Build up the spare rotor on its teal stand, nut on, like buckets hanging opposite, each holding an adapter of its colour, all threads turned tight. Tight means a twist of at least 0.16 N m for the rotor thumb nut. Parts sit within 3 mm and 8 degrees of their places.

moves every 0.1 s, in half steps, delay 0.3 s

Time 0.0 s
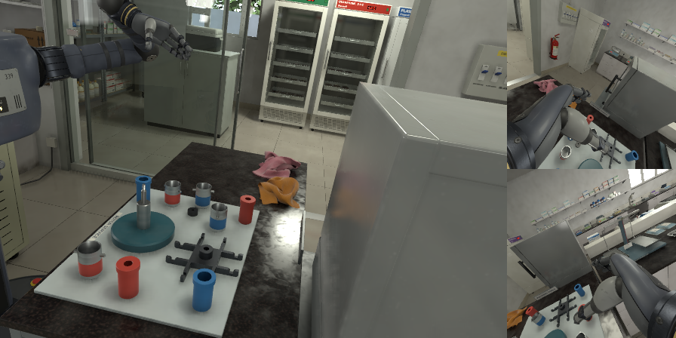C524 R404562370570544557568486428096t515488623i521606624m504606625r487607622l472604602e293598354 L443526495549555432420498440096t515512623i521394624m504394625r487393622l472396602e402538583

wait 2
Ri501500500r500489501l500498501
Ri502500500m501500500r500458494l502476507
Ri502500500m502500500r502437467l506446496
Rm502500500r503450448l507439468
Rl505462455
Rl501489465
Rl500500486
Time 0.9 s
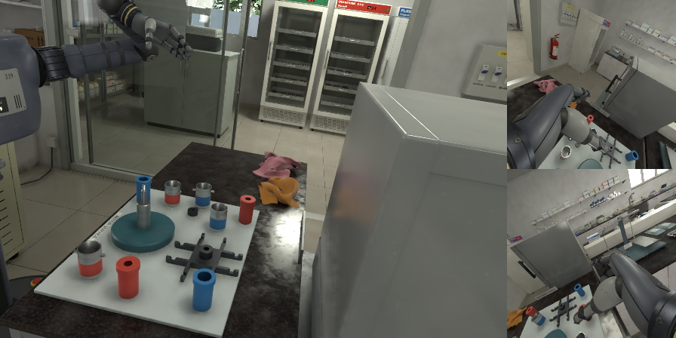C524 R404562370570544557568486428096t515488623i523605624m505606625r488562613l474576609e293598354 L443526495549555432420498440096t515512623i521394624m504394625r487393622l472396602e402538583

Rr500501495l501500495
Rl501501496
R503498504506498499500l500501497
R505496507514496498500r500500499l500501499
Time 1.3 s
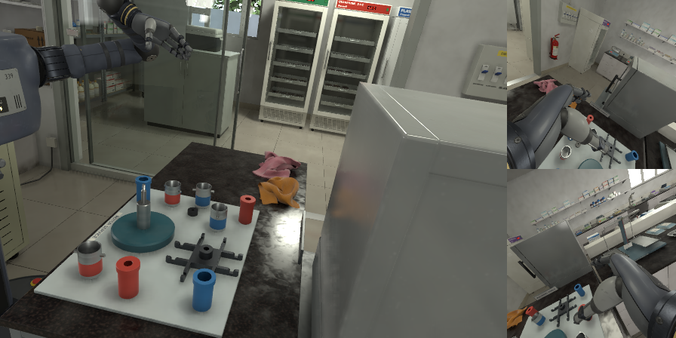C524 R404562370570544557568486428096t515488623i523606624m506606625r490540571l478538563e293598354 L443526495549555432420498440096t515512623i521394624m504394625r487393622l472396602e402538583

R508494513521494494500
R511490516529492493500
R513486518537488492500
R518482521545486490500
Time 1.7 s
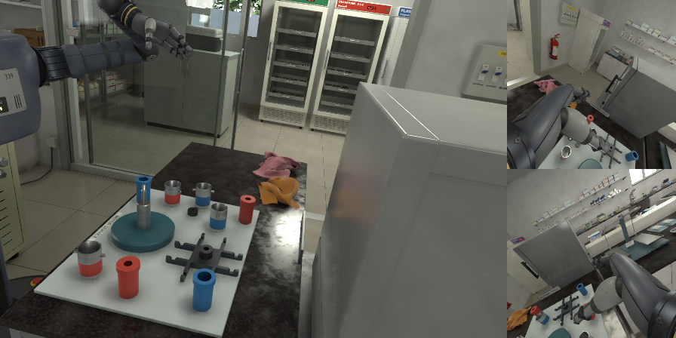C524 R405562371569541560569489428096t515488623i523606624m506606625r490540566l479539560e293598354 L443526495549555432420498440096t515512623i521394624m504394625r487393622l472396602e402538583

R520476521555484491500
R520468521563482489500
R523462516571480488500e533526513
R524458510579478489500e535524512
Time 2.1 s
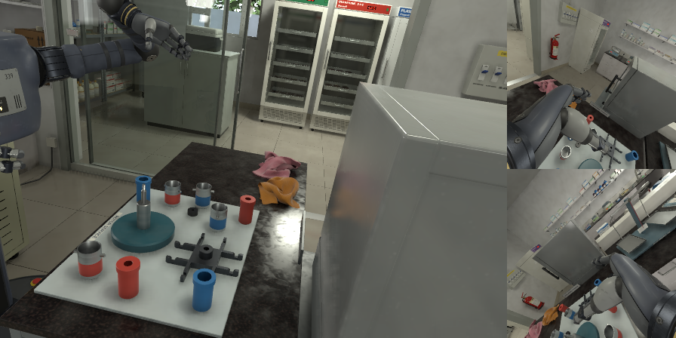C524 R408558375565518574574504433096t515488623i523606624m506606625r490540566l479539560e297602355 L443526495549555432420498440096t515512623i521394624m504394625r487393622l472396602e402538583

R526456500585474490500e541526513
R531456491592472491500e549526516
R539458481597470496500e554524517
R546466474601468499500e560522518
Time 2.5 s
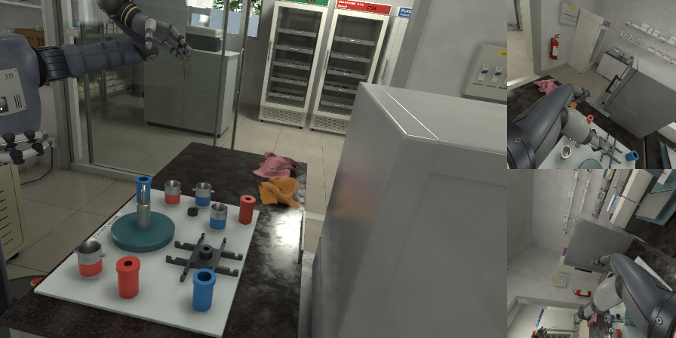C524 R412548379552470580585529455096t515488623i523606624m506606625r490540566l479539560e304607358 L443526495549555432420498440096t515512623i521394624m504394625r487393622l472396602e403538583

R557476468604466503500e564520520
R571490466607464506500e568516521
R584504470610460512500e571510522
R598522479608458516500e573504522
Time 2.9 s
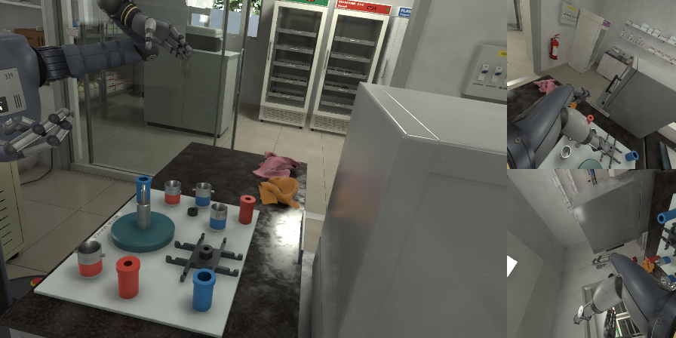C524 R420537374535418546591541504096t515488623i523606624m506606625r490540566l479539560e316613361 L443526495549555432420498440096t515512623i521394624m504394625r487393622l472396602e403538583

R611538495605456523500
R621552518602454529500
R627562545599452534500
R625572570596454541500
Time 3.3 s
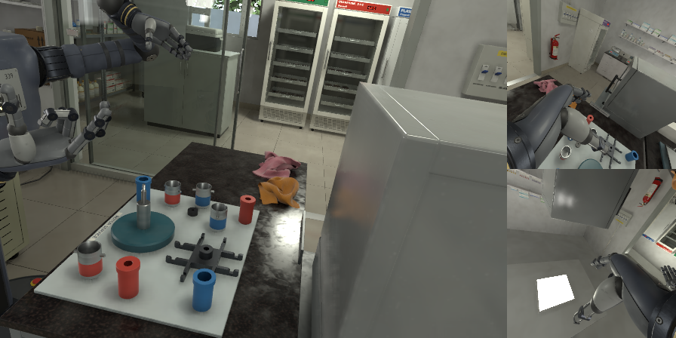C524 R439537365538410480578520559096t515488623i523606624m506606625r490540566l479539560e333615367 L443526495549555432420498440096t515512623i521394624m504394625r487393622l472396602e403537583

R619578591587456546500e577476523
R608582610577458550500
R593586620568464555500
R577588617557470559500e565460524
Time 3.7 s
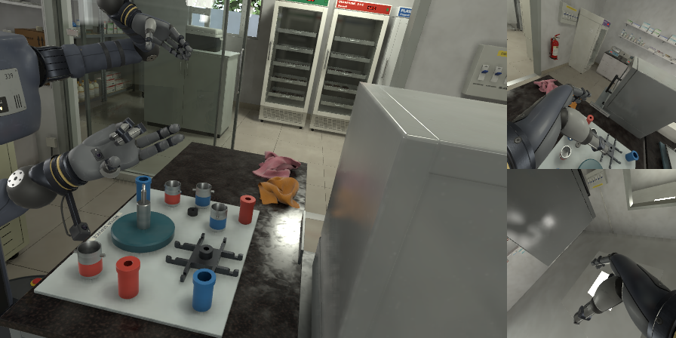C524 R468552373570456445552479583096t515488623i523606624m506606625r490540566l479539560e350613372 L444526495549555432420498440096t515512623i521394624m504394625r487393622l472396602e402538583

R559590610543474562500e561458522
R541590597531478562500e554456519
R526588579521482561500e548456520
R513584563510484559500e544456519
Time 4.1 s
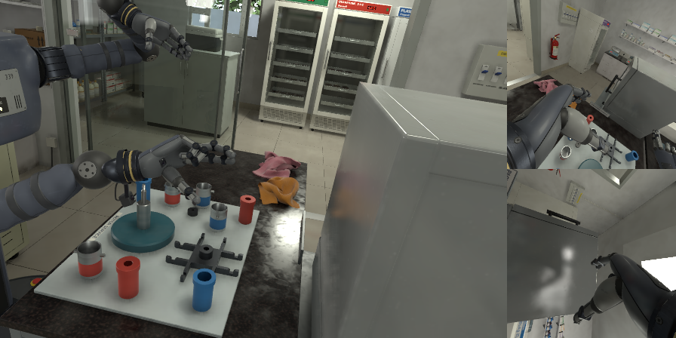C524 R491574399590517459544455578096t515488623i523606624m506606625r490540566l479539560e367606379 L444526495549555432420498440096t515512623i521394624m504394625r487393622l472396602e403538583

R500576549501482557500e540458518
R490566536498482551500
R485552529497482545500
R479542522496480539500
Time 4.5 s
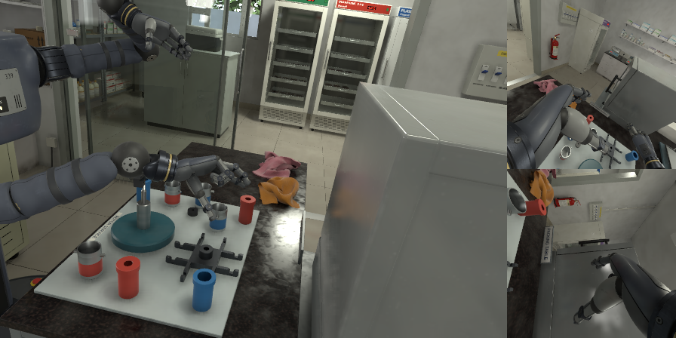C524 R497595418575562477553465577096t515488623i523606624m506606625r490540566l479539560e378597384 L443526495549555432420498440096t515512623i521394624m504394625r487393622l472396602e402538583

R477532518497480533500
R478524514499482529500e518470511
R482516511500484522500e515472508
R483510507499488518500
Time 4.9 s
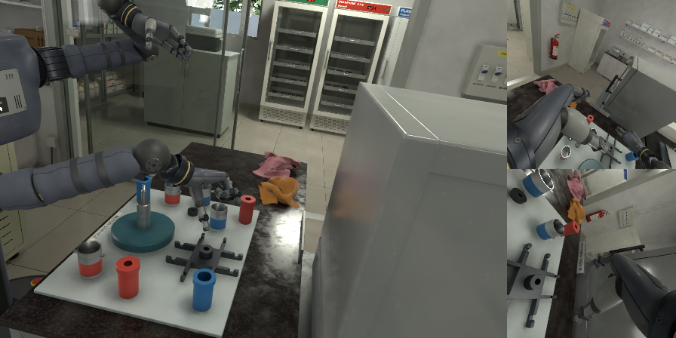C524 R493609425552584485550485585096t515488623i523606624m506606625r490540566l479539560e385589388 L444526495549555432420498440096t515512623i521394624m504394625r487393622l472396602e402538583

R487506506500490514500
R492502503499494508500
hold
R498500500
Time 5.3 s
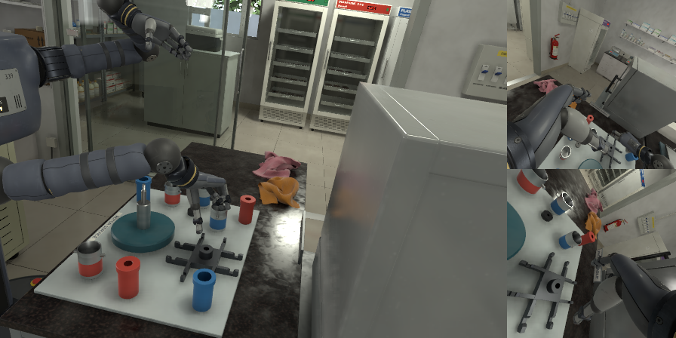C524 R488613428537592489541494591096t515488623i523606624m506606625r490540566l479539560e388584391 L443526495549555432420498440096t515512623i521394624m504394625r487393622l472396602e402538583

hold
hold
R500510500t500503501i500494501m500497500
R498520500t500511501i500485501m500488500
R498528500500498500500t500512501i500486501m500488500
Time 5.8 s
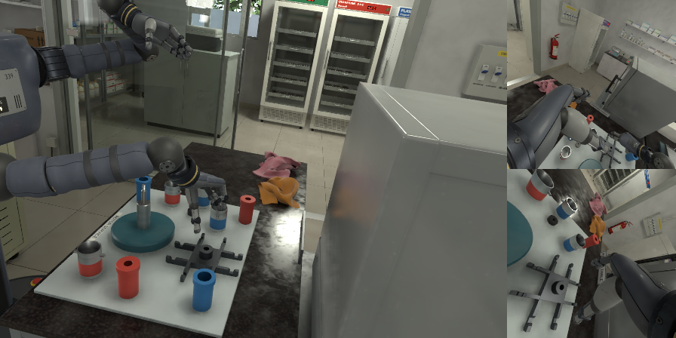C524 R487614428534593490539496592096t515488623i523606624m506606625r490540566l479539560e389583391 L443526495549555432420498440096t515512623i521394624m504394625r487393622l472396602e402538583

R498532498t500513500i501489500m500488500
R498538498502500500500t500511500i501489500m500488500
R498542498t500513500i500490500m500488500
R498546500t500507500i500496500m500490500
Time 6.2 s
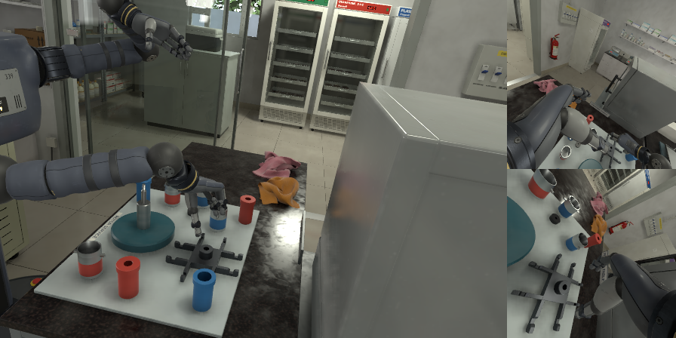C524 R486618428534593490538496592082t515497625i523592626m506596625r490540566l479539560e388584392 L443526495549555432420498440096t515512623i521394624m504394625r487393622l472396602e402538583

R500544500t500504500i500497500m500495500
R498542500t500499500i500499500m501500500
R500536500t500509499i499494499m500496499r500500499l500500499
R500532500t500502500i500499500m500499500r500499500l500500499
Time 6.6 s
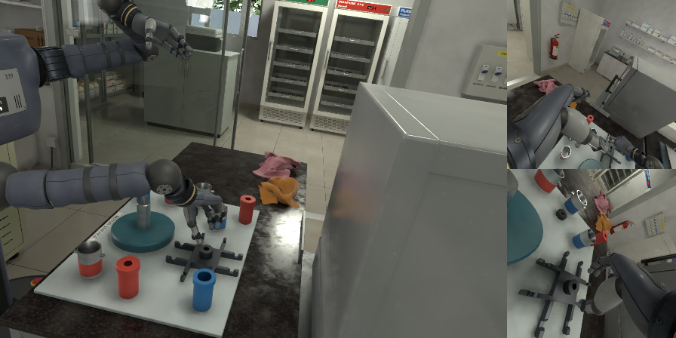C524 R486627428534594491538495592056t515511624i524581626m506582625r490540566l479539560e387589393 L443526495549555432420498440096t515512623i521394624m504394625r487393622l472396602e402538583

R500526500t500508499i500496499m500495499r500500499
R500518500t500498500i500502500m500501500r500500501l500500501
R500514498i500502500
hold
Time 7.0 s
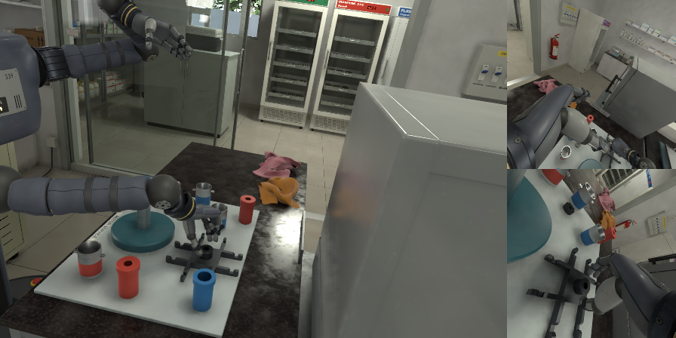C524 R486635428534594491538495592047t515516624i523577625m506579625r490540566l479539559e386591395 L443526495549555432420498440096t515512623i521394624m504394625r487393622l472396602e402538583

hold
Rr500500499
R500500500
Rt500504500i500496500m500496500
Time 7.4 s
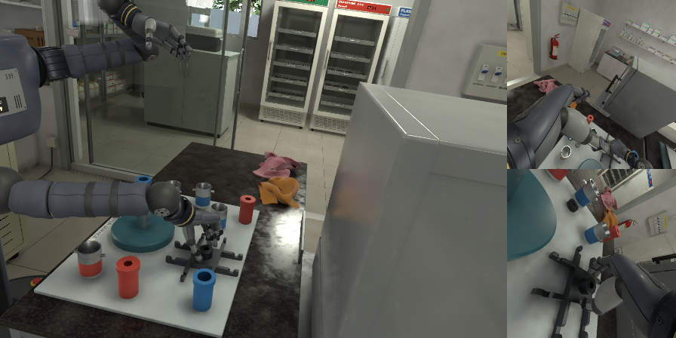C524 R486639428534594491538495592050t515515624i524579625m506579625r490540567l479539560e386592396 L443526495549555432420498440096t515512623i521394624m504394625r487393622l472396602e402538583

Rt500512500i500488500m500489500
Rt500512500i500488500m500489500
Rt500511500i500488500m500489500
Rt500499500i500501500m500498500
Rt501514496i499494498m500495498r500500499l500500498
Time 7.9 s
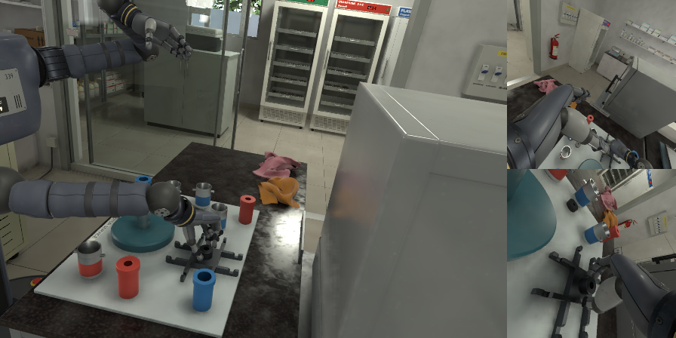C524 R486639428534594491538495592036t515521624i524572625m506572625r490540566l479539560e386592396 L443526495549555432420498440096t515512623i521394624m504394625r487393622l472396602e402538583

Rt503531489i498486495m499488494r500500497
Rt503532488i498485495m499487494l501500497
R498496500t503529490i498484496m500486495r500500497
R498484500m500486495r500500497l501501497
R500468500t503530489i498483495m500485494r500500497
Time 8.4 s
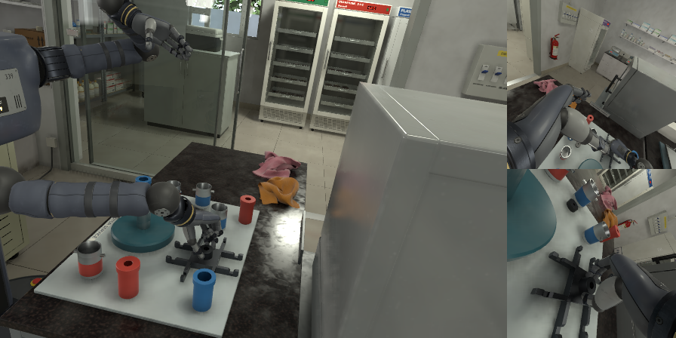C524 R486639428534594491538495592028t515525624i524568625m506568625r490540565l478539559e386592396 L444526495549555432420498440096t515512623i521394624m504394625r487393622l472396602e402538583

R500444502t503534486i497481494m499483493r500500497l500500498
R496424503t504538484i497479493m499481492r500500497l500500498e505474479
R491406506t504540482i496478492l500500498e506468473
R485398507r500501498l500501498e504468473
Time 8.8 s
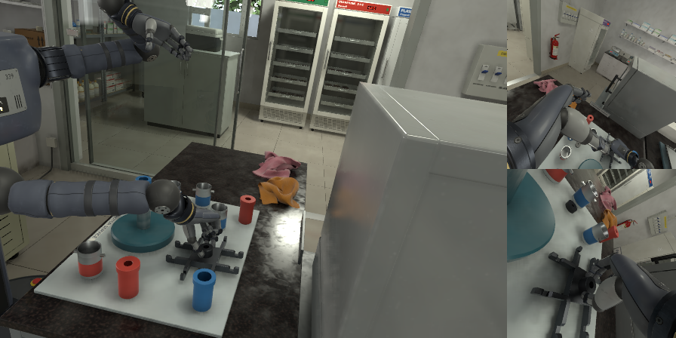C524 R486636428534594491538495592028t515525624i524568626m506568625r490540561l479540555e386592395 L444526495549555432420498440096t515512623i521394624m504394625r487393622l472396602e402538583

R474394513l500501498e501470471
R460394517500502500500
R442408526r499501499l500501499
R424424533
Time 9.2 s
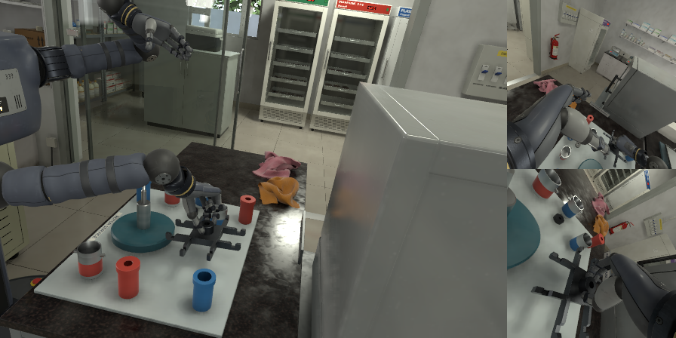C524 R484618429534593491538495592027t515526624i523567625m505567625r491540558l479540553e387586390 L444526495549555432420498440096t515512623i521394624m504394625r487393622l472396602e402538583

R411450539
R402470543500502502500r500501499
R400484543
R404490543
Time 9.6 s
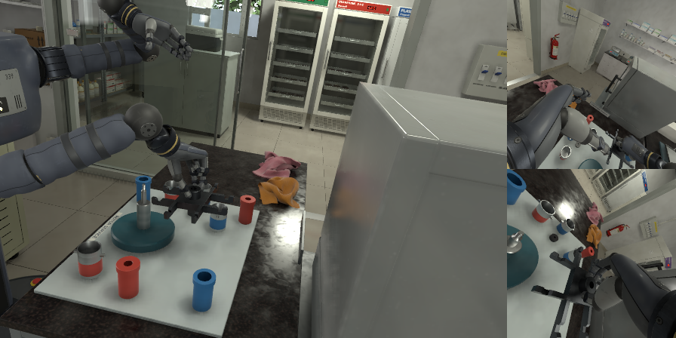C524 R472598435534593490539495592027t515526624i523568625m505567625r490541557l478541551e384583382 L444526495549555432420498440096t515512623i521394624m504394625r487393622l472396602e402538583

R415496539
R430500532500502500500
R455510522
R476518512
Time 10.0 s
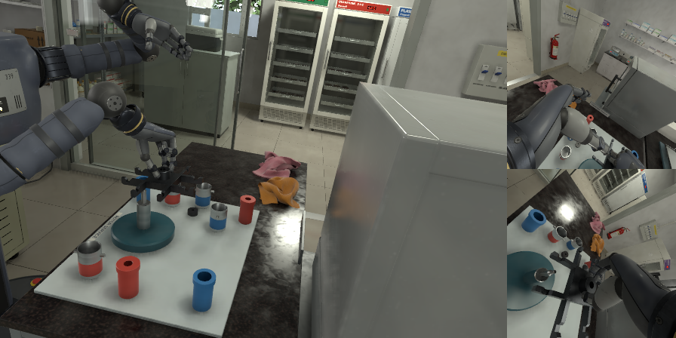C524 R451593444534593490540496592027t515526624i523568625m505567625r490542556l478542551e379587377 L444526495549555432420498440096t515512623i521394624m504394625r487393622l472396602e402538583

R489512504
hold
Rt503539483r500501500
hold
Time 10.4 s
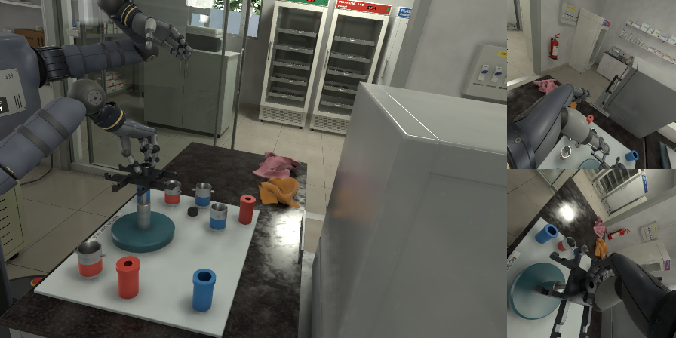C524 R440595449534593489541496591027t515526624i523568625m505567625r490542556l478542551e376590376 L444526495549555432420498440096t515512623i521394624m504394625r487393622l472396602e402538583

R500498502502498502500
R502500500503494508500
R502504498504492513500
R500512498
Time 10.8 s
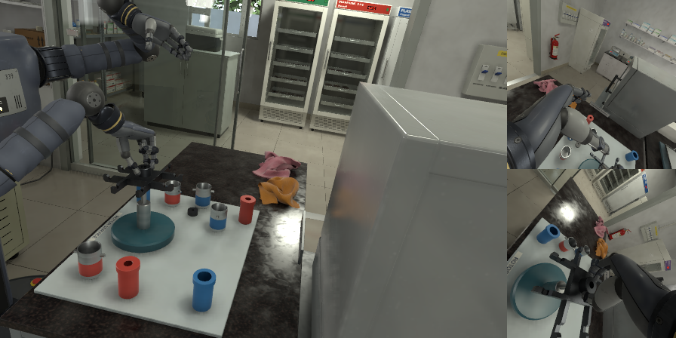C524 R440596449534593489541496591027t515526624i523567625m505567625r490543556l478542551e376591375 L444526495549555432420498440096t515512623i521394624m504394625r487393622l472396602e403538583

R498520500
R498528500500500500500
R498532500
R498542500
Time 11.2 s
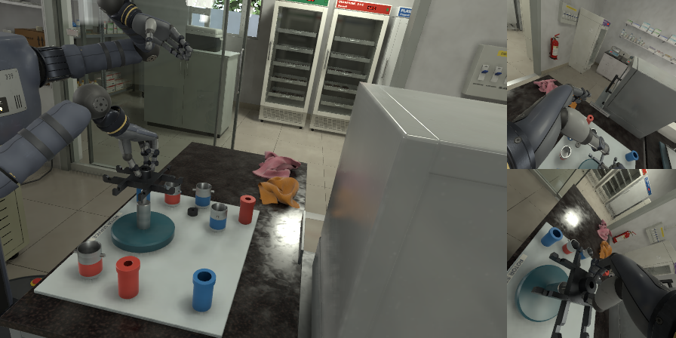C524 R440598449528596493537496593027t515526624i523567625m505567625r490543556l478542551e376591376 L444526495549555432420498440096t515512623i521394624m504394625r487393622l472396602e403538583

R500544500
R500538500t502539483
R498526500
R498512500
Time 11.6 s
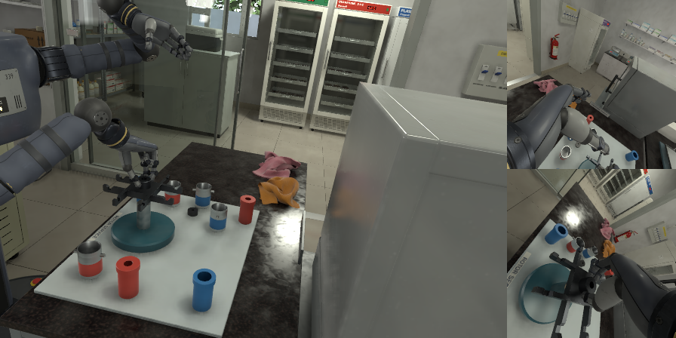C524 R440606449528596493537496593027t515526624i523567625m505567625r490543556l478542551e373595376 L444526495549555432420498440096t515512623i521394624m504394625r487393622l472396602e403538583

hold
R500500500
hold
hold
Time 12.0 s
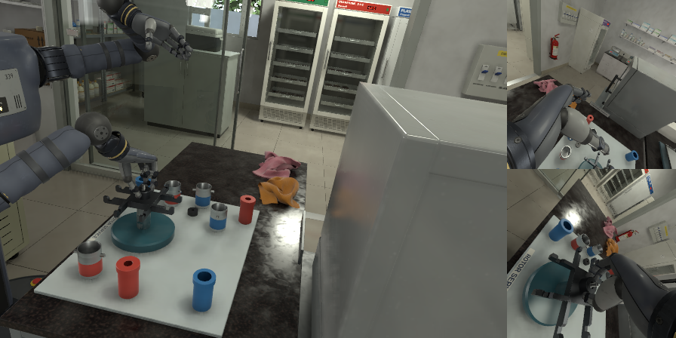C524 R440612449528596493537496593027t513526624i523567625m505567625r490543556l478542551e371598375 L443526495549555432420498440096t515512623i521394624m504394625r487393622l472396602e403538583

Lr500502500
Li501500500m501500500r500520501l501508504
Li502500500m502500500r501551487l503537506
Li502500500r502562457l507561486
Lr502541448l506553460
Lr502514463l504526456
Lr501501487l500503474
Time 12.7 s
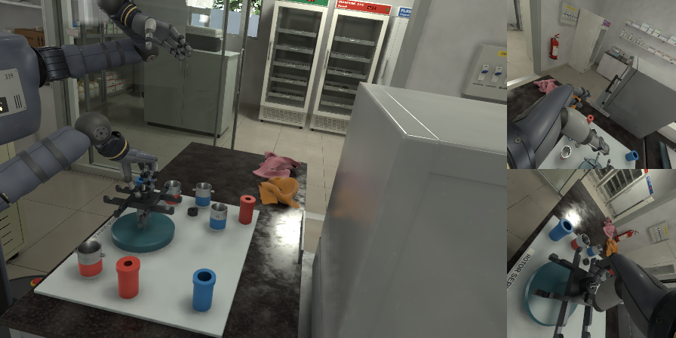C524 R440612449528596493537496593027t513526624i523567625m505567625r490543556l478542551e371598375 L443526495549555432420498440096t515512623i522395624m505394625r488419621l473409608e402538583

Ll500500492
R500502500t503531489i498483495m501485494 L500502500t500496501i500507501m500504500r500500496l500499495
Rt501511497i499494498m501495498 L504516497506504497500t500488501i500515501m500512500
Rt500499500i500501500m500501500 L509534494513508496500i501514501m500512500
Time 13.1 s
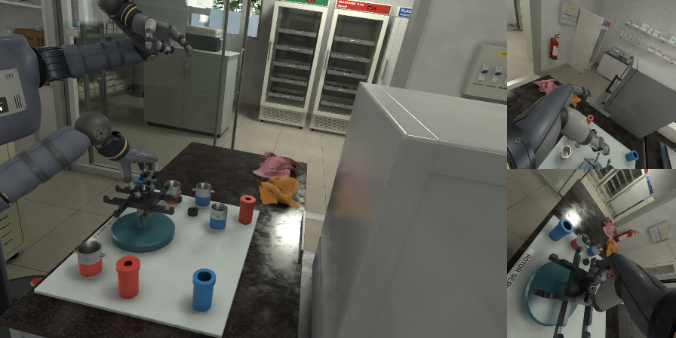C524 R440612449528596493537496593027t513526624i523567625m505567625r490543556l478542551e371598375 L443526495549555432420498440096t515512623i523394624m506394625r490460570l478462565e402538583

Rt500498500i500502500m499502500 L517556491521514492500t500487500i501511500m500512500
R500498500t500498500i500503500m499503500 L522574488531520489500t500488500i500511500m500512500
R500484500t500497500i500504500m500504500 L526586487538528485500t500487500i500511500m500512500
R500466498t501490500i500510500m501509500r500498503l500499501 L526590485544534484500t500489500i500504500m500512500e487534518
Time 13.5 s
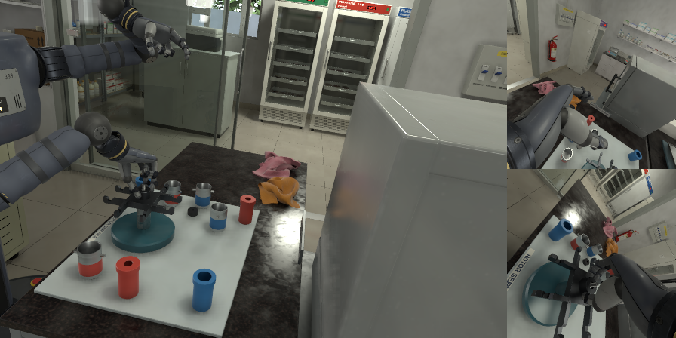C524 R440613449528596493537496593029t513524624i523568625m505568625r490543556l478542551e371598375 L444530495548557433418502442081t515502624i523408626m506404625r490460566l478461560e402539584

R498448486502504500500t501493500i500506500m501506500r500497504l501498505 L526588485544538486500t500496500i500505500m501505500e486526515
R492440467504508497500t501496500m501503500r500498506l500499504 L524582484545540488500t500497500i500503500m501504500e490522512
R485450434506514497500t501500500m501500500l500499503 L524580486543542491500t500498500e491524510
R478466404508518497500l500500502 L524578486541544491500t501486498i499507499m500508498r500499498l501500498e491518510
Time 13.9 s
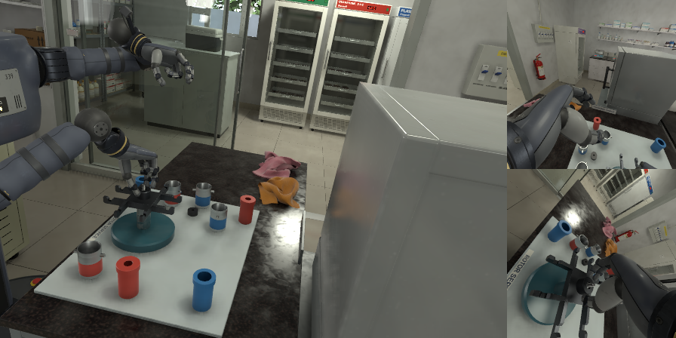C524 R440609449528596493537496593040t513519624i523574626m505574625r490542557l478541551e372596375 L450549492542570442410524464053t515488624i524420626m506419625r490460566l478461560e400547587

R473480391510520496500r500500502 L522576484539544493500t500497500i500502500m500502500r500499500l501500500
R473488389510520496500r500500502l500500502 L522574484538546496500t500502500i500499500m500499500r500500501
R475492391510520496500r500500502 L524576486536548498500t499506501
R476492393510522496500r500500502l500500502 L524578488535548500500
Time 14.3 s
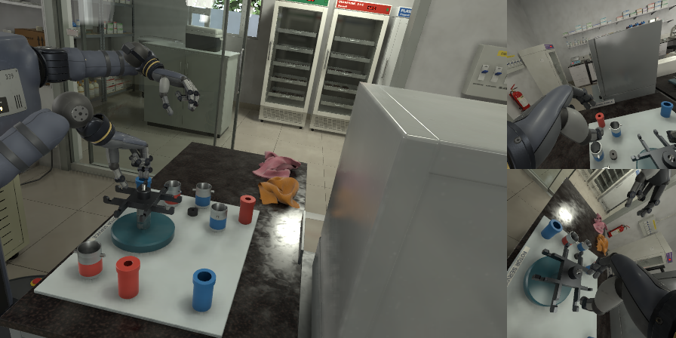C524 R437598435530595494546491588047t515516624i523577625m506577625r490540563l478540556e366593366 L455568490531584457407537505043t515482624i524424625m507424625r490460566l478461559e399552589

R475492391510522496500 L524582486533550503500i500499500
R476492393508520497500l501500501 L526584485531552503500e529502469
R477492402506516497500 L528588483529552505500e536502459
R482494418506512499500 L528590483528552507500
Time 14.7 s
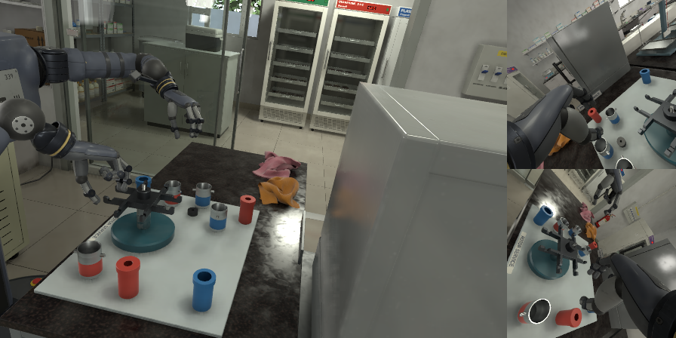C524 R431596411532595497559483579047t515516624i523577625m506577625r490540565l478540558e346591352 L459585487519594473417531547045t515483624i524423625m507423625r490460566l479461560e401554587

R488496439504508499500 L526588485524548508500
R491496459502506500500 L524582488520540509500
R494498479 L517564491513528506500
L511542492507516503500
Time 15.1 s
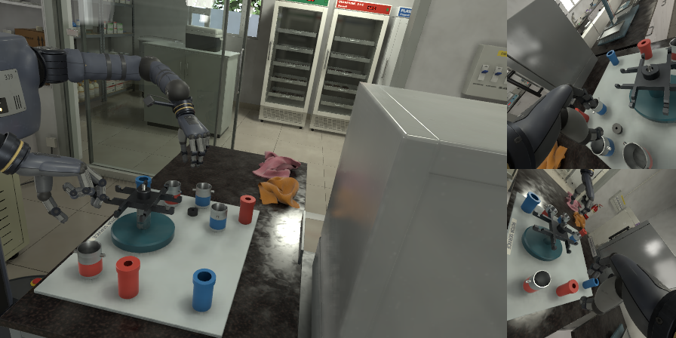C524 R426594389534594498568477569047t515516624i523577625m506577625r490540566l479540559e328586344 L465605484507599490442512581046t515484625i524423625m507423625r490460566l479461560e409556578

L504520497502508502500
hold
hold
hold
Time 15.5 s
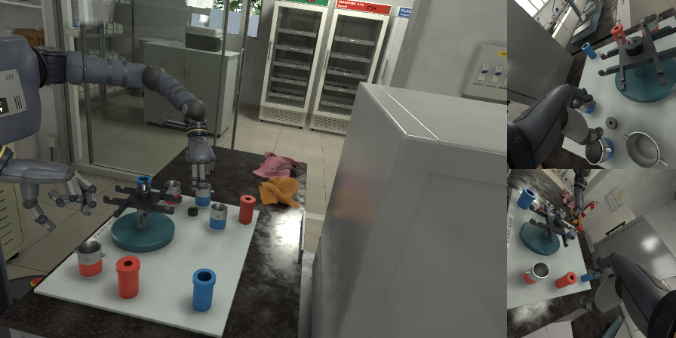C524 R425594383534594498570476567047t515516624i523577625m506577625r490540566l479540559e324584343 L469620482500600499461501592046t515484625i524423625m507423625r490460566l479461560e414562568

L502512500502500500500
L502526500
L500540500
L500550500e501514494
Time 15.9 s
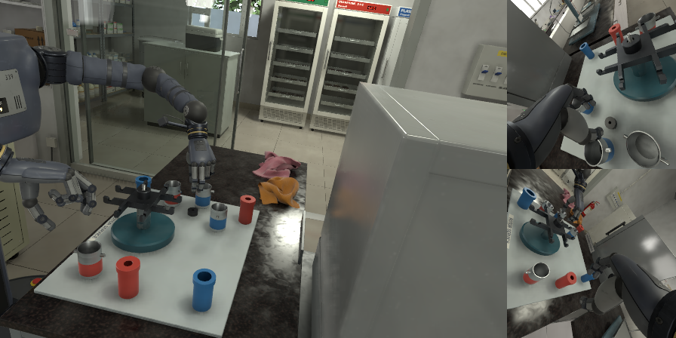C524 R425594384534594498570476567047t515516624i523577625m506577625r490540566l479540559e324584343 L469620482500600499462501593046t515484625i524423625m507423625r490460566l479461560e414562568

L500558502
L500560502
L498556500
L500546500
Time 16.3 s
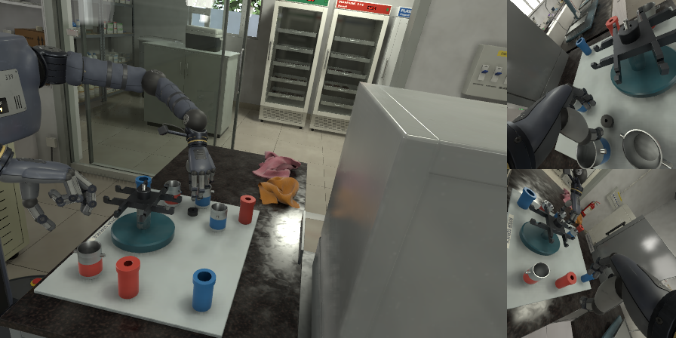C524 R425594384534594498570476567047t515516624i523577625m506577625r490540566l479540559e324584343 L469629482500600500463500593046t515484625i524423625m507423625r490460566l479461560e415565566

L500532500
L500522500
L500510500
hold
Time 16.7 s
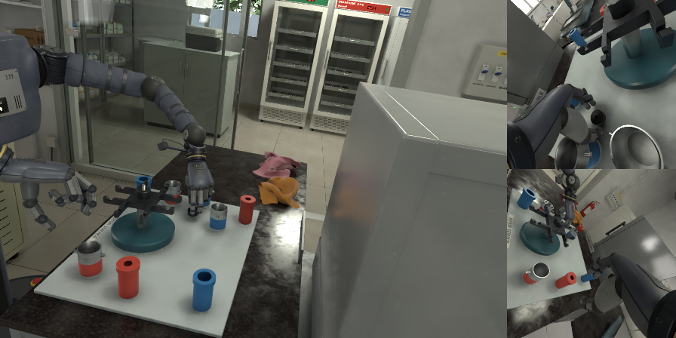C524 R425594384534594498570476567047t515516624i523577625m506577625r490540566l479540559e324584343 L469641482500600500463500593046t515484625i524423625m507423625r490460566l479461560e415571565

hold
Lt500495500i500504500m500504500
Lt500487500i500512500m500512500
Li500512500
Lt500488500i500513500m500512500
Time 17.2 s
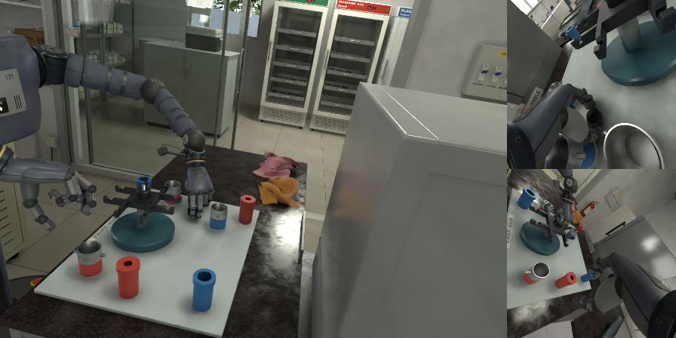C524 R425594384534594498570476567047t515516624i523577625m506577625r490540566l479540559e324584343 L469644482500600500462500593046t515484625i524423625m507423625r490460566l479461560e414573564

Lt501493498i500503499m499503499r500500499
Lt503476491i498509496m499509495r500500497l500500498
L500502500t505461482i497516493m499516491
Lt505459481i497520493m499519491r500500497l500500497
